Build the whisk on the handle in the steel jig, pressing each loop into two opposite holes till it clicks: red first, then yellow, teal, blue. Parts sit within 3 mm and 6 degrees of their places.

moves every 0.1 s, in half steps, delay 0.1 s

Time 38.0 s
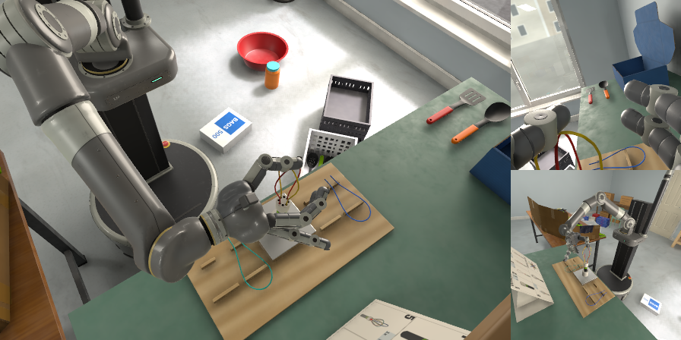C556 R523640337586501551548533419052t500461676i530536678m500536678r470625657e411584364

R500518500
R502522499
R499524498t500504500
R499524498
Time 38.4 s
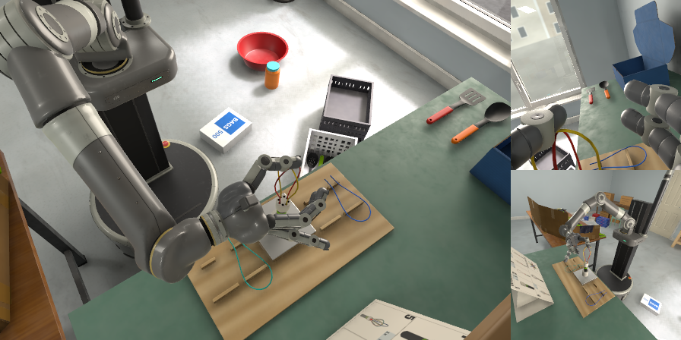C556 R523641337586501551548534419056t500457676i530536678m500536678r470625657e411585364

Rt500507499
Rt500509499
Rt500510499
Rt500511498
R499516498t500508499i500499500m500499500
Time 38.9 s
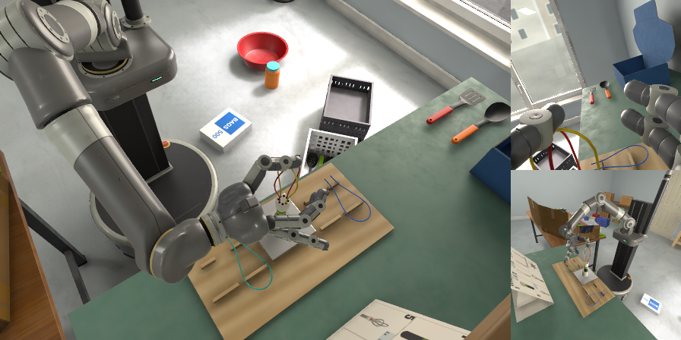C556 R523641337586501551548535420055t500457676i530536678m500536678r470625657e411585364

R499508498494500499500t500507499
R492492496494500505500t500504499i500497499m500497499
R484474493496502511500t500512497i500491498m500491498r500497503
R475464489501504523500t500519495i500485496m500485496r500493506
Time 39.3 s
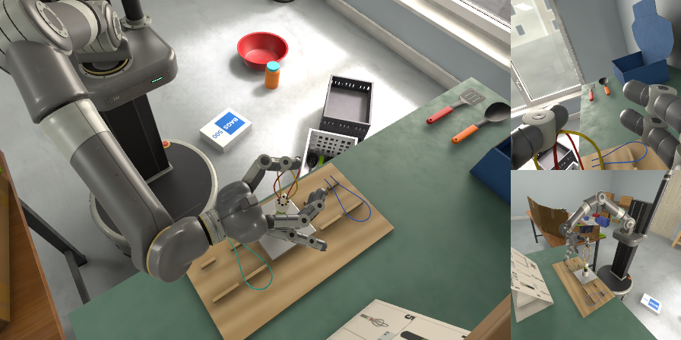C556 R522638336586506550545537419047t500462675i530533677m500533677r470624658e411580366

R470468486505508535500t500518495i500487497m500487497r500491508
R469480484508510540500t500495502i500507502m500507502r500503497
R469492484509512545500
R470502483509514545500r500505496
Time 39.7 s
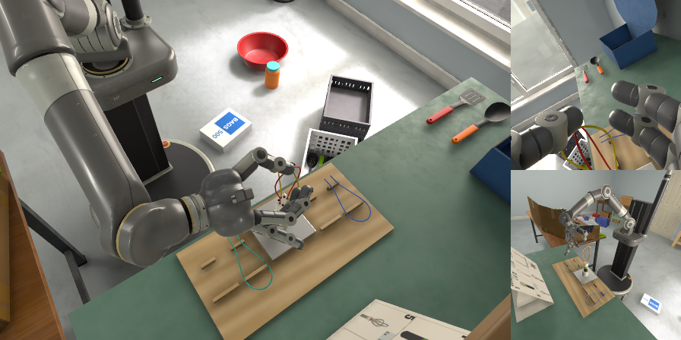C556 R514634332585529545525553419038t500469675i530530677m500530677r470620662e412568376

R473506486509516545500r500505496
R473510486507518546500r500505496
R473514486506520545500t500499500r500503497
R473518486506522542500
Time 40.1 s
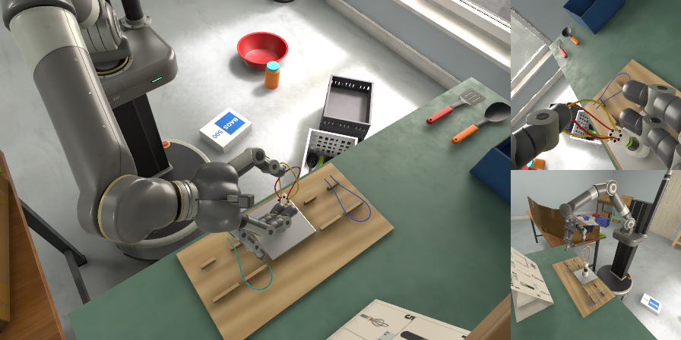C556 R507638329575557535489562423048t500463676i530534678m500534678r470624657e415560385

R474524488506522542500
R475526489505524543500
R477530488505526543500
R478536490503526541500
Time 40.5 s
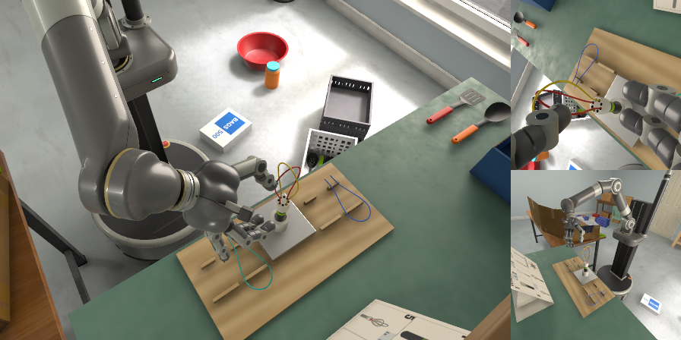C556 R502644326561575527459558430048t500463676i530534678m500534678r470625656e421557391

R478542490502528543500
R481546493501528541500
R484550493499528540500
R485558494498530541500
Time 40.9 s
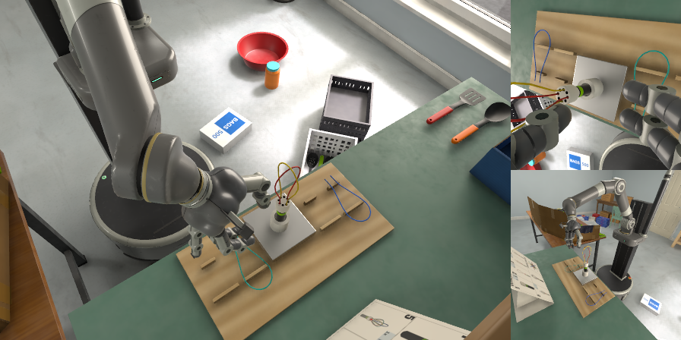C556 R496656323537592515426539445048t500463676i530534678m500534678r470625656e429557395

R487566497496530539500
R493576504494528539500
R495584507491528539500
R501588510490524535500
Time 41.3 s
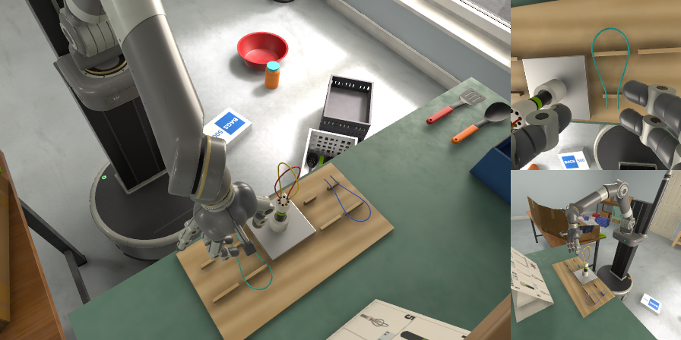C556 R494673324512599506408513463048t500463676i530534678m500534678r470625656e442562399

R504584515490518529500
R506574513491514521500
R506558510493508514500
R505542509496504508500
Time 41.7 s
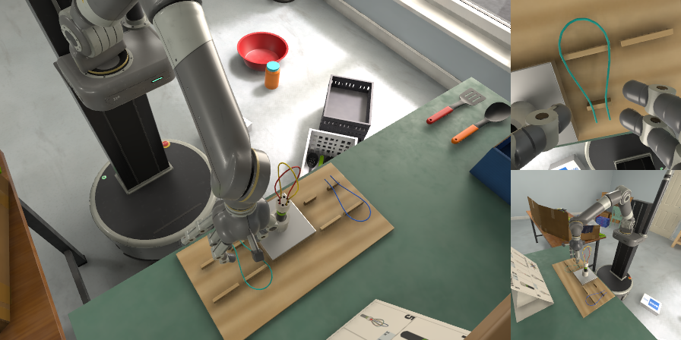C556 R495686326499600500404499471048t500463676i530534678m500534678r470625656e453569401

R502528506
R501516504498500501500
hold
hold
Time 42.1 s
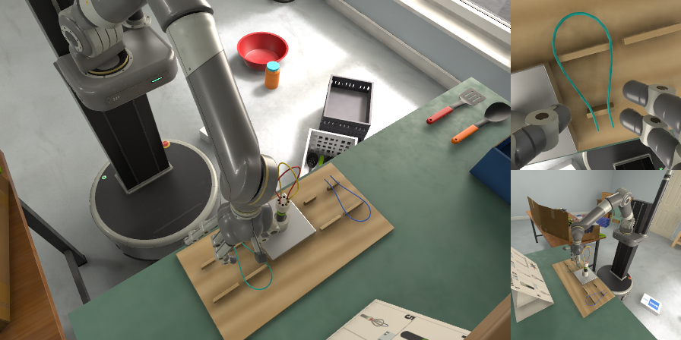C556 R495690327497600499404497472048t500463676i530534678m500534678r470625656e455571401

R500500500
hold
R500504500
R500512500
R498522501
R497534503
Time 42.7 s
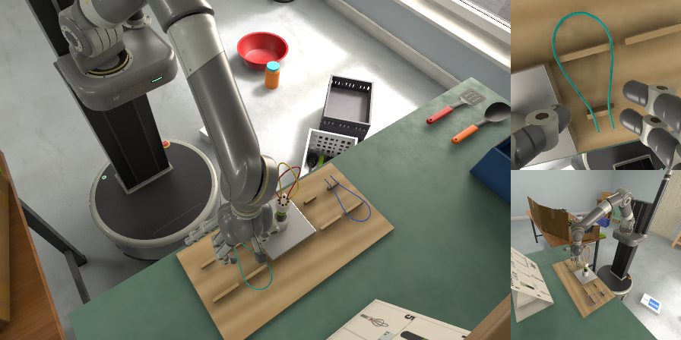C556 R495693327497600499404497471048t500463676i530534678m500534678r470625656e456572401

R497536500
R499532498
R500526500
R498520501
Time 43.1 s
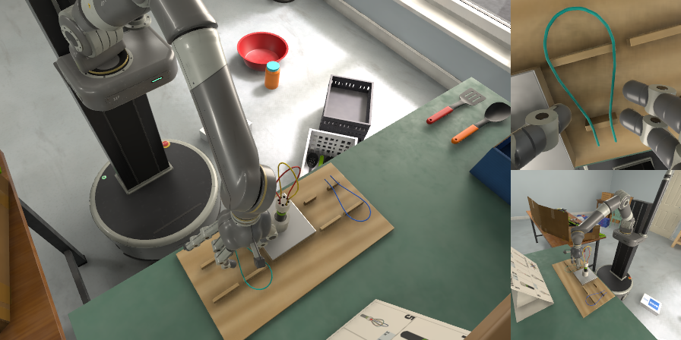C556 R495700327497600499404497471048t500463676i530534678m500534678r470625656e458575399

R498514501
R500510500
R500506500
hold
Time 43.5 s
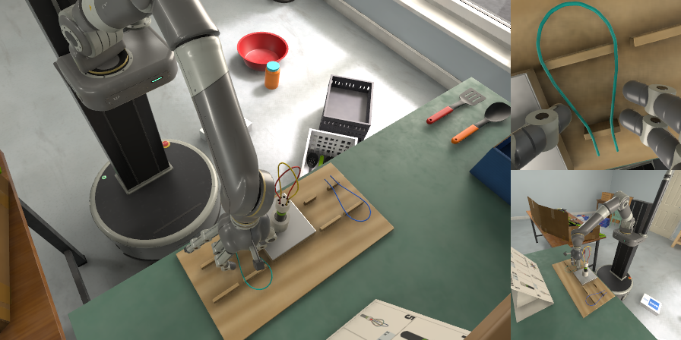C556 R494703327497600499404497471048t500463676i530534678m500534678r470625656e458576398

hold
hold
Rt500505500i500495500m500495500
hold
Rt500505500i500495500m500495500
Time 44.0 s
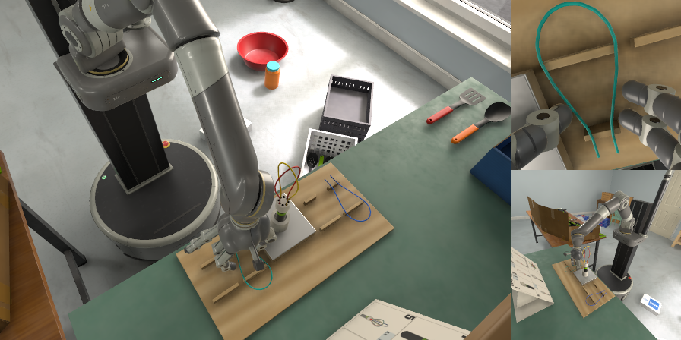C556 R494703327497600499404497471042t500466676i530531678m500531678r470625656e458576398

Rt500505500i500495500m500495500
Rt500505500i500495500m500495500
Rt500499500i500499500m500499500
Rt500503499i500498499m500498499r500498502
Rt500506498i500496498m500496498r500493506
Rt500509497i500494498m500494498r500493506
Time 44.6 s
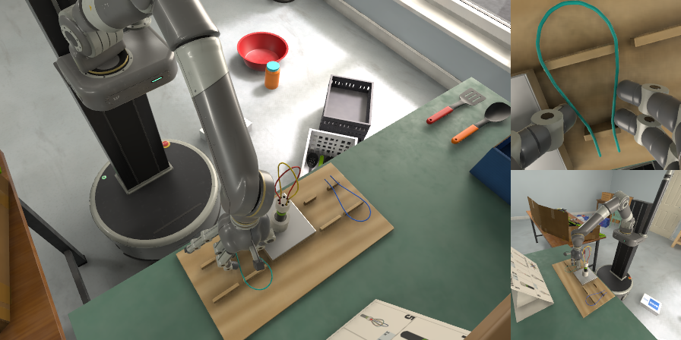C556 R494703327497600499404497471036t500469676i530528678m500528678r470623658e458576398

Rt500508498r500492506
R500496500r500492506
R497488500r500492506
R494470499496500498500r500492505
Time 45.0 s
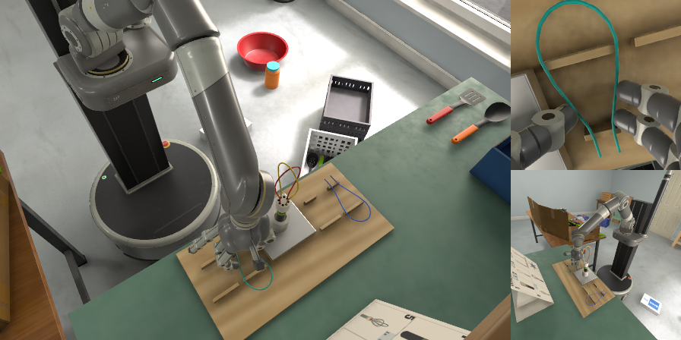C556 R494702327497600499404497471034t500470675i530527678m500528678r470614665e458575398

R489452499491500495500r500492505
R486430499485498492500r500492505
R483412498477494488500r500492505
R483402498467492483500r500492505
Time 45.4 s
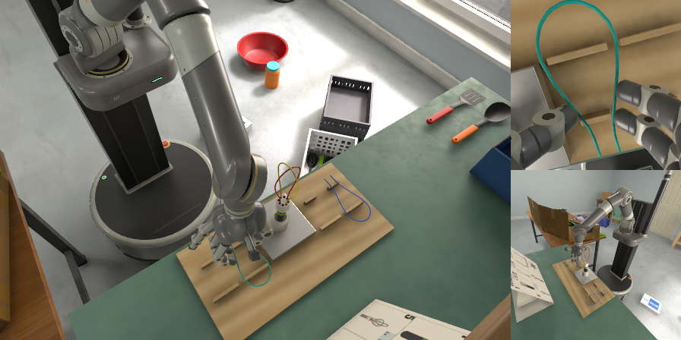C556 R492690326502599490405499470034t500470675i530527678m500528678r470605671e450563407

R486402499461490478500
R489410499459488477500
R492420499459488477500
R498428501461488475500
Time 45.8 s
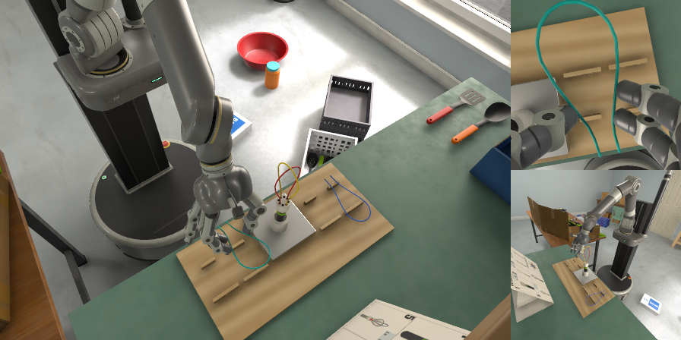C556 R490667325523588459408506460034t500470675i530527678m500528678r470598675e433546422

R504434505461488475500
R507436505459490477500
R514438507461490475500
R520438512463486474500
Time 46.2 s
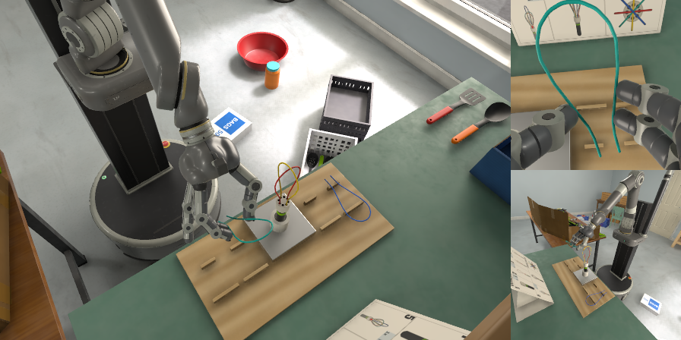C556 R491653326540570440413509452034t500470675i530527678m500528678r470598675e419540428

R526438515464484473500
R532438520467480470500
R536442525470474468500
R536448527476470465500
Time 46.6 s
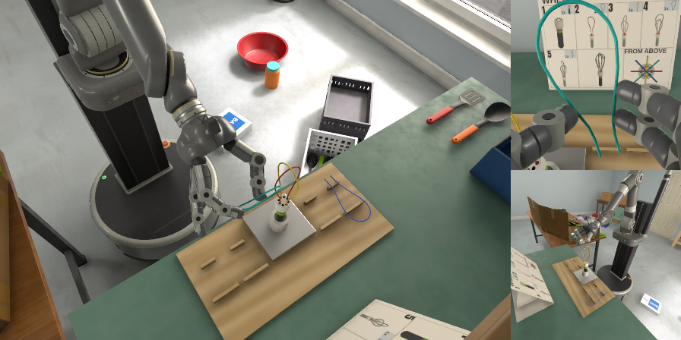C556 R497639329561542432423511438034t500470675i530527678m500528678r470598675e412538429

R534452529485466466500
R534458531490462466500
R533464533494460468500
R531472531499460474500e518514456
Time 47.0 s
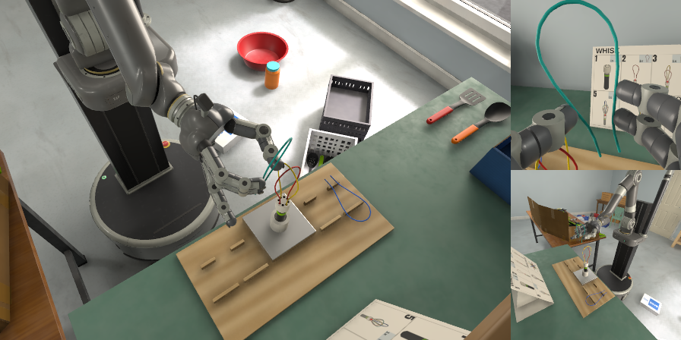C556 R506626338586514451449521417034t500470675i530527678m500528678r470598675e412539423

R529482528503462479500e521516456
R528492524504468483500
R525500518505476488500
R521502516504482492500
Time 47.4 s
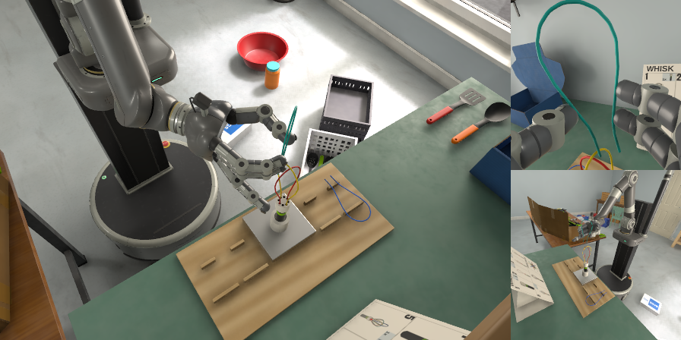C556 R512623344596504471471528409034t500470675i530527678m500528678r470598675e416542415

R516504513502488496500
R509504505
R504502502500498497500
hold
